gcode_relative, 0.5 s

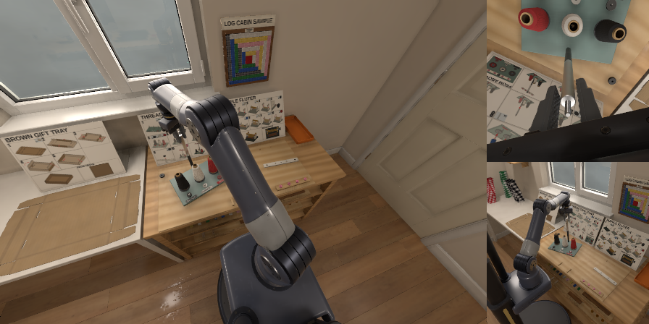R 622 232 1026, 0 0 -100, -70 71 -1, 24. Base. Camera 14 131 1533, 60 -19 -78, -31 -95 0

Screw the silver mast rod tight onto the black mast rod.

G91 G1 X-0.4 Y0.2 Z-0.3 A0.0 B0.4 C52.2 S23.9
